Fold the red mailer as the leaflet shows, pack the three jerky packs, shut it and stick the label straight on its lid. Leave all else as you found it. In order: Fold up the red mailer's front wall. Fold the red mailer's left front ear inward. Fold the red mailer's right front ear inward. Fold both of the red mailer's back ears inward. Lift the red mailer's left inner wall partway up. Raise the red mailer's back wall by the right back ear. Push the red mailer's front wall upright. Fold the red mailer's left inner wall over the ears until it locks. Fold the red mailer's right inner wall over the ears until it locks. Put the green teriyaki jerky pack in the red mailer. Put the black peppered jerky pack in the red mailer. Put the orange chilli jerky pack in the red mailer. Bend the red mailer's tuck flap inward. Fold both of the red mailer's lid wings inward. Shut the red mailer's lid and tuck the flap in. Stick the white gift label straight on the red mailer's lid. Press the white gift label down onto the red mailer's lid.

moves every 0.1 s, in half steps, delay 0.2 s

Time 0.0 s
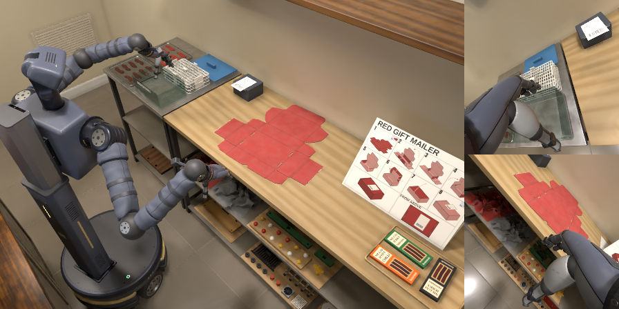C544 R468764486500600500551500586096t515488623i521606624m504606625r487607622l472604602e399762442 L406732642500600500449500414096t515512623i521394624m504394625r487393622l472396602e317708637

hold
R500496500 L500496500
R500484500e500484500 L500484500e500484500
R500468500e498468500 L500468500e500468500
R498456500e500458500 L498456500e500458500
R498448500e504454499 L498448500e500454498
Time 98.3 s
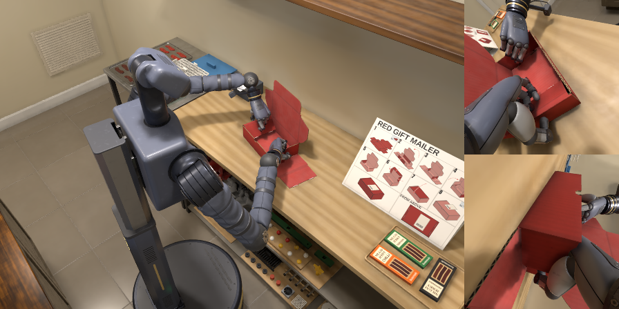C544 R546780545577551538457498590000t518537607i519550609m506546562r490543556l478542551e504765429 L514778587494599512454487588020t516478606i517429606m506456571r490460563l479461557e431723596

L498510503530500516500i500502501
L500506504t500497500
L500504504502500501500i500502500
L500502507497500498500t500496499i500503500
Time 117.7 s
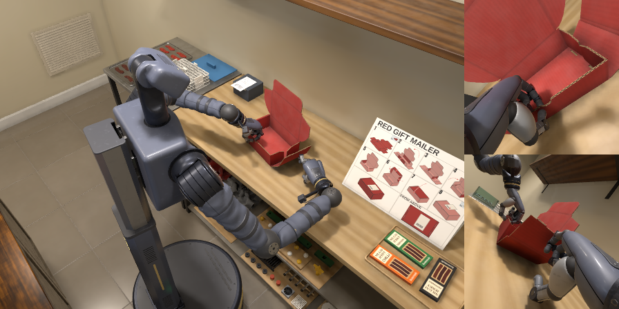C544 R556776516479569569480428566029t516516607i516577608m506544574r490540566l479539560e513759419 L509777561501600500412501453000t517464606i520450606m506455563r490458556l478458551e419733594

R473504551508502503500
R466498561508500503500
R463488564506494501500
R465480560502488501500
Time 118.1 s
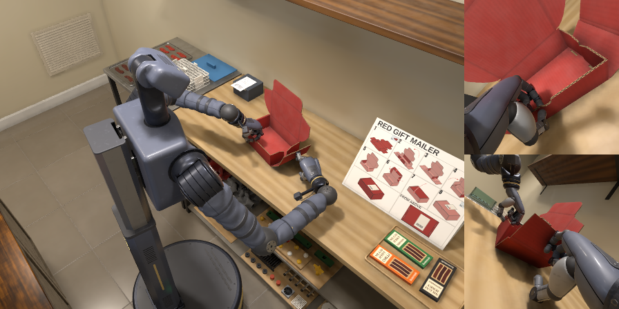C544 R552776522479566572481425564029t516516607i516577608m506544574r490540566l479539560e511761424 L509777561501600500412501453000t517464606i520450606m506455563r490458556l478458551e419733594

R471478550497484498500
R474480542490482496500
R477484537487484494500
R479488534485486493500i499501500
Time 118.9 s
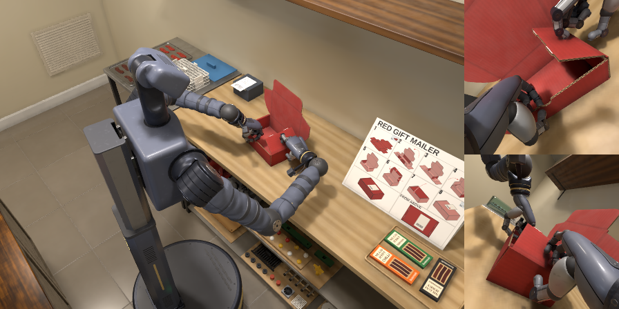C544 R540770542469574560466432565028t516516607i516576607m506544574r490540566l479539560e516756439 L509777561501600500412501453000t517464606i520450606m506455563r490458556l478458551e419733594

R495514511467498482500i500500501
R497514508465500481500t501500500i500498501
R499516506466500479500t500504499i500497499m500500499r500500499l500500499
R499516502468500480500m500500498r500500498l500500498e526470511
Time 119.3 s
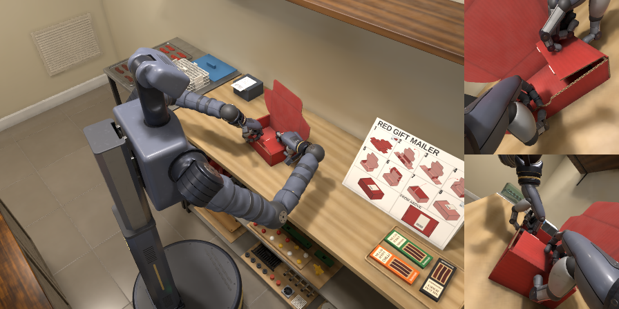C544 R538772545476587542457451576028t516517607i516576607m506544574r490540566l479539560e521751442 L509777561501600500412501453000t517464606i520450606m506455563r490458556l478458551e419733594

R500516500468500483500t500505499i500497500m500500497
R499514502468500483500r500501498l500501499
R499512502468500483500i500497500
R501512498467500482500t500503500l500500499
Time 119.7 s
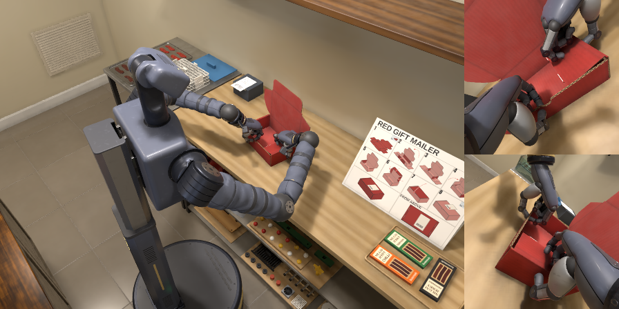C544 R538776544489598519452479585024t516520606i517574606m506544572r490540565l479539558e527745445 L509777561501600500412501453000t517464606i520450606m506455563r490458556l478458551e419733594

R502512497467500482500
R502510497468500483500t501502500
R502510497468500483500t501503500i500498501
R502510497467500482500i500497501
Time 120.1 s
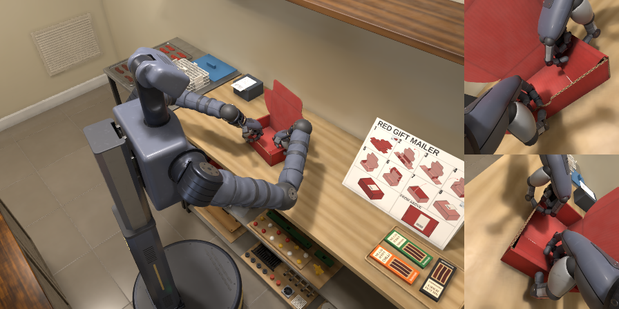C544 R539778543503600494451506587020t516522606i517571606m506544571r490541563l478539557e530738452 L509777561501600500412501453000t517464606i520450606m506455563r490458556l478458551e419733594

R502510497467500482500
R502510497470500484500t500503500i500498501
R504508498i500498501
R506502499498500499500t501503499
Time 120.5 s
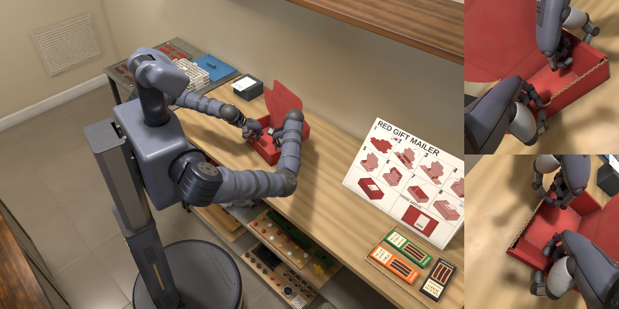C544 R539779542516594471454534582017t517524606i517569606m506544571r490541563l478539557e530732461 L509777561501600500412501453000t517464606i520450606m506455563r490458556l478458551e419733594

R507502497506500501500t501504499i500497500
R508502495508500503500t501505499i501496499m500500499r500500499
R508500495507500504500t500505499i501495499
R505500496508500505500t500506499i501495499
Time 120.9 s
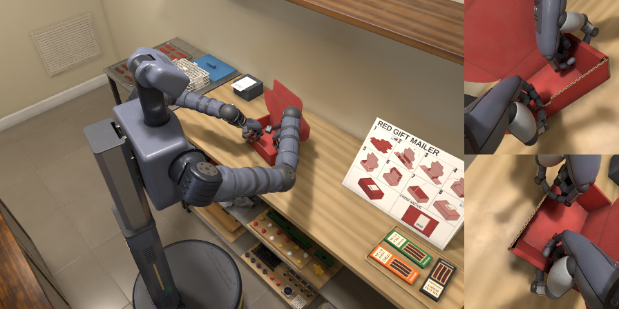C544 R540780541519592466455539580014t517526606i517567607m506544571r490541563l478539557e529731463 L509777561501600500412501453000t517464606i520450606m506455563r490458556l478458551e419733594

R504500498508500505500i500495499m500499499r500500499l501501499
R505500496507500504500t500507498i500494498
R504502498497500498500t500508498i501493498m500499498
R504502498484500492500t500509497r500500499
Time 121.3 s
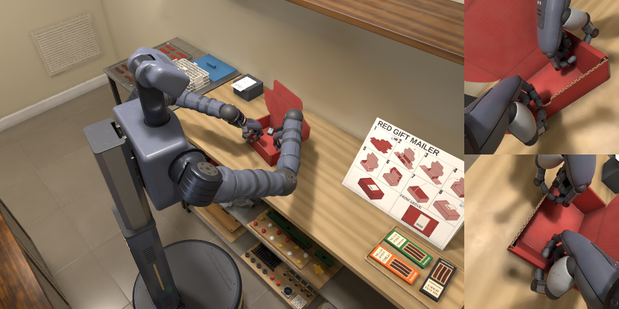C544 R540779541517594471453534582011t518528606i518565607m506545571r490541562l479539556e530732461 L509777561501600500412501453000t517464606i520450606m506455563r490458556l478458551e419733594

Ri501492497l500500499
R503504499495500497500t501510495m500500499
Rt501511494i502491497r500500499
R504502498t501512494m500500499
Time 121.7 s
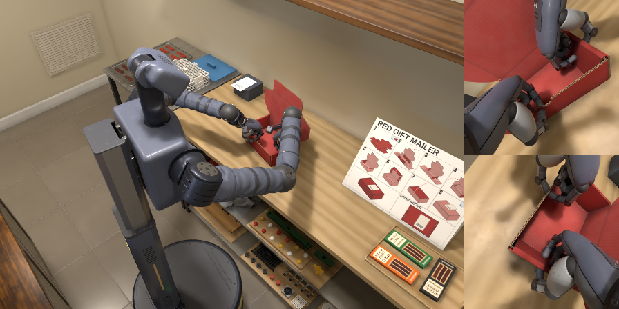C544 R540779541520592465454540579010t518529607i518565606m506544569r490541561l479540555e529730463 L509777561501600500412501453000t517464606i520450606m506455563r490458556l478458551e419733594

hold
R504500498503500502500t500513494i501489497m500500499r499501499l500500499
R504498498507500504500
R503498499507500504500t501514493i502488496
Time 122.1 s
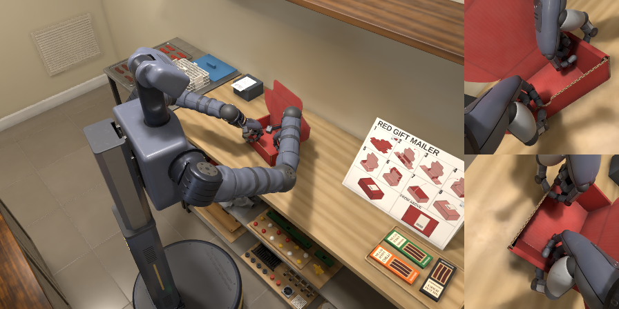C544 R541779541520591465455541579010t518529607i518565606m506544568r490541561l479540555e529730463 L509777561501600500412501453000t517464606i520450606m506455563r490458556l478458551e419733594

R503498499505500503500
R503500499498500499500t501514493i502487494m500500499r500500499
R503504499489500495500
Rt501515492i502486494l500501499
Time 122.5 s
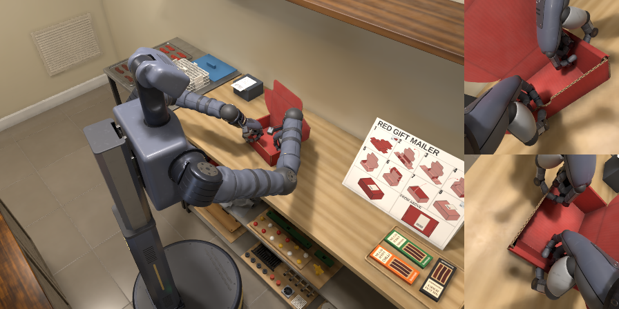C544 R540779541518594469454535581009t518530607i518565607m506544567r490542560l478540554e530732461 L509777561501600500412501453000t517464606i520450606m506455563r490458556l478458551e419733594

R503504499495500497500
R503504499t501517490m500501499r500501499
hold
Rt501518490i502486495m500500499r500501499l501500499
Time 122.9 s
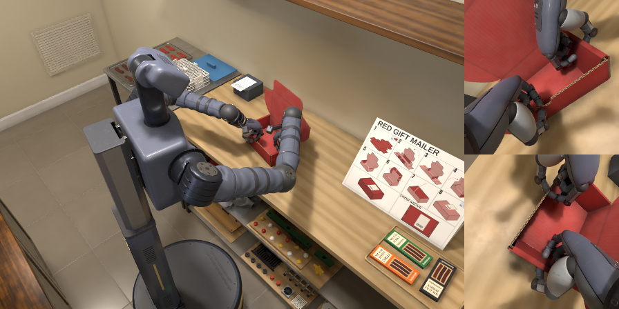C544 R541779541520591465455540579009t518529607i518563605m506544566r490542559l478541553e529730463 L509777561501600500412501453000t517464606i520450606m506455563r490458556l478458551e419733594

R503504499502500501500
R503508499508500505500t501519489i502485495m500500499r500500499
R502510501515500510500
R501506498524500515500t502520489i503486494m500500499r500500499
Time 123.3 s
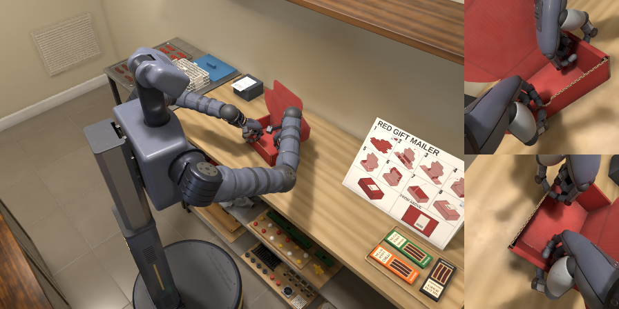C544 R541779541520592465455540580008t518530607i518563605m506544565r490543558l479541552e529731463 L509777561501600500412501453000t517464606i520450606m506455563r490458556l478458551e419733594

R503506499519500512500
R502508501498500499500
R500512500479502489500t501521488i500487493r500501499l500501499
R500514500469502485500
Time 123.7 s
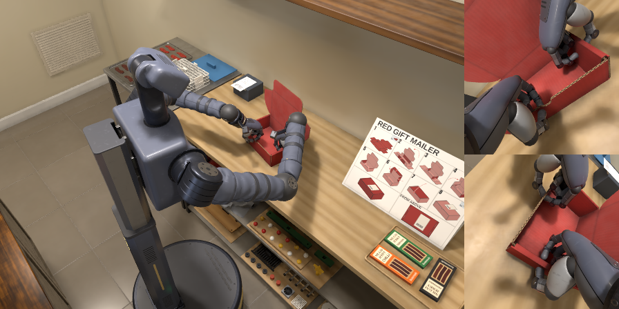C544 R540779541513597479452525584007t519530606i521560605m506547564r490542557l479541552e530734457 L509777561501600500412501453000t517464606i520450606m506455563r490458556l478458551e419733594

R499514502475500487500
R498508503t502520488i500492497m500499500r500500499
R499504502501500503500i500492498
R499502502504500505500
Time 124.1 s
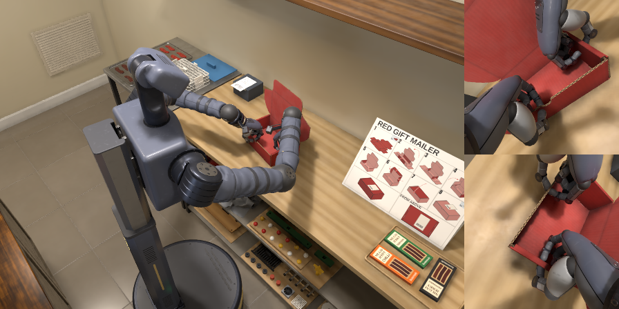C544 R541780540522590462456543579003t519533605i521555602m506546563r490543557l478542551e529730464 L509777561501600500412501453000t517464606i520450606m506455563r490458556l478458551e419733594

R501502503505500503500
hold
hold
R500508504497500498500t501517488i500493497
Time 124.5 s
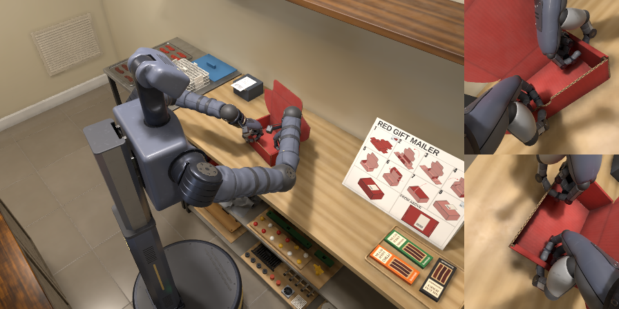C544 R541779540520591464455542579002t519534606i520556604m506546564r490543556l478542551e529730464 L509777561501600500412501453000t517464606i520450606m506455563r490458556l478458551e419733594

R500510504493500496500t501514490i500495499
R500514504492500495500t501512491i500497500
R500516504490500494500t501511492i500499502
R500520504492502495500t500510493i499500503
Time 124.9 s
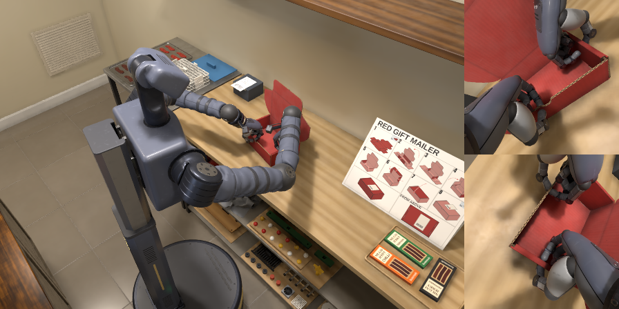C544 R541779540522590462455544578002t518534606i519557604m506546563r490543556l478542551e529730465 L509777561501600500412501453000t517464606i520450606m506455563r490458556l478458551e419733594

R500522504t500509493i499500503
R498524503t500507496i500497500
R498524503497500501500
R498524503t499506496i500498499
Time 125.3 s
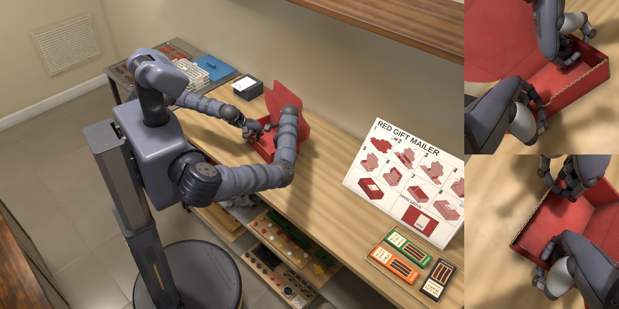C544 R541780540525587457457549576003t519534605i519558604m506546562r490543556l478542551e528729467 L509777561501600500412501453000t517464606i520450606m506455563r490458556l478458551e419733594

R498520503i500499501
hold
Ri500500503
hold
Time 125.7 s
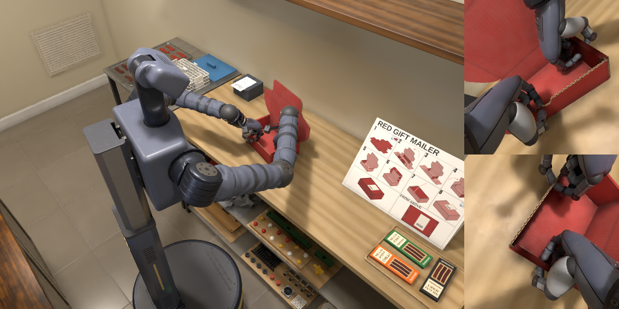C544 R541782540525587457457550575003t519533606i519557602m506545562r490543556l478542551e527729468 L509777561501600500412501453000t517464606i520450606m506455563r490458556l478458551e419733594

hold
R495510504t500503498i500499500 L499506502499498502500t501489494i502510494
R495508504t501500500i500499499 L501496503499496502500t500499500i500501500
R497506505502500501500t500498500i500501499 L500460504499496502500t500502500i500499500
R498502503t500497500i500503500 L496422510500498500500t500503500i500497500
R498496499502500501500t499496501i499504501 L485416528500506500500t500504499i500496499
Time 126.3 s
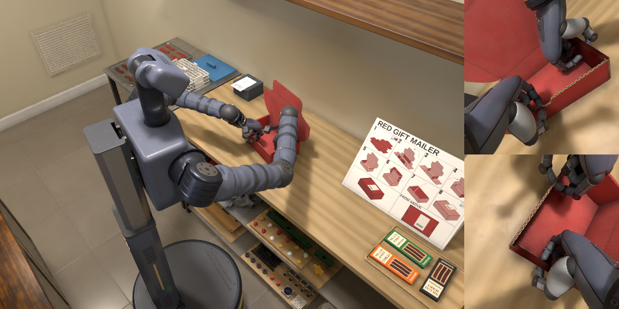C544 R541782540525587457457550575004t519533606i519558604m506545562r490543556l478542551e527729468 L509777561500600500413500452000t517464606i519450607m506455563r490458556l478458551e419733594

R498486499503500502500t500500499i500501500 L472428549500514500500t500507500i499490500m500501503r500501502l500501501
R498456503515500510500t499495499i499505501m500499503r500498502l500499502 L463442567500518500500t499514500i497482501m500501507r501503503l501502505
R497426505526502514500t499496500i499506503m500499506r500497503l500498503e528492463 L459452573500518500500t498515503i497479501m500502507r500501506l500501503
R499420497528506515500t497488501i497514503m500498507r500498506l501497504 L459454576500518500500t499510501m500500506r500500504l501502503
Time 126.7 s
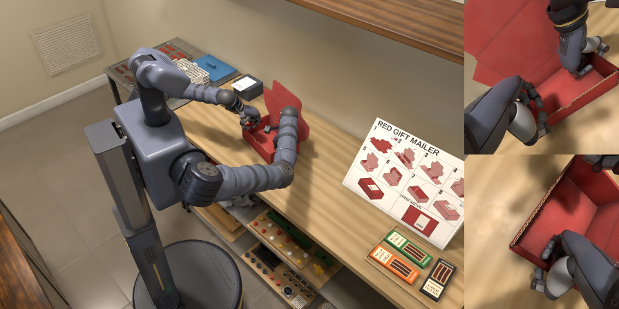C544 R541781540524587458457548576009t519529607i519561603m506545562r490543556l478542551e528730467 L506760568500600500411500455005t517469606i519444606m506455564r490458557l478458551e415724598

R501430487525512513500t497490501i498512502m500500506l501499505 L463458571500518500500m500500504r500500503l501502503
R504452474521522508500m500500505r500500503 L475474543500512500500t500501499m500500503r500500502
R506466468516530505500t500498500i500503501m500500504r500500502l500500503 Lm500500502r500500502
R509474463514532504500i500502501r500500502 Lr500500502l500500502
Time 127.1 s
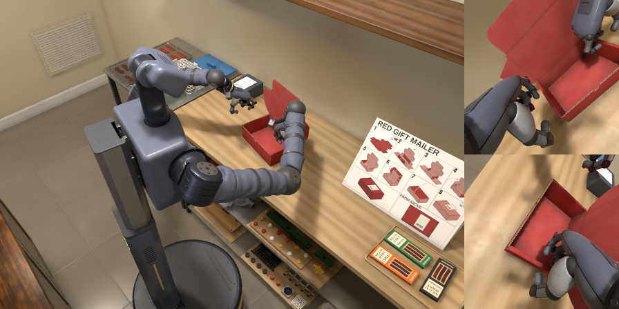C544 R540766540513596475457528586025t516518607i517574606m506543570r490540562l479539556e533729458 L497750584500600500405500468028t516483607i516423607m506456572r490460562l479461556e398711602

R510474461512532503500m500500501r500500502l500500502 L503502499r500500502
R507474462512534503500r500500502
R504474463512534503500r500500502 Ll500499501
R505474461513534501500
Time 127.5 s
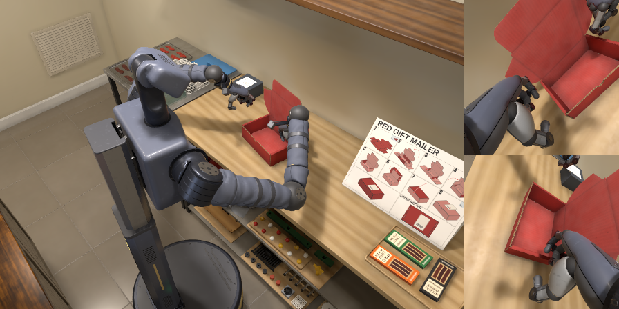C544 R542759533506599485478516596029t516516607i516577608m506543574r490540564l479539559e535733445 L497749586500600500405500470029t516483607i516423607m506456574r490460565l479462559e396710602

R508474460513534501500
R508474460512532503500
R506476464512530503500
R504484479508520503500
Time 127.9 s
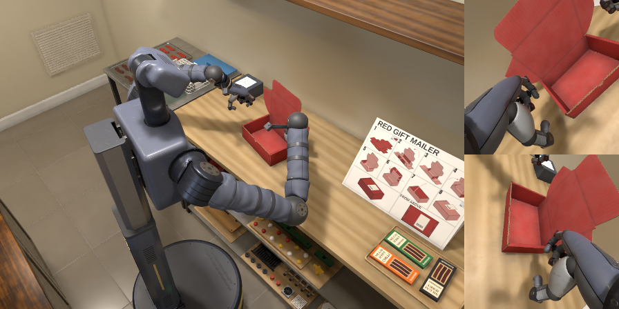C544 R543753525502600494504506600029t516516607i516578608m506543574r490540566l479539560e535737433 L496749586500600500405500470029t516483607i516423607m506456574r490460566l478461560e396710602

hold
hold
R499502502
hold
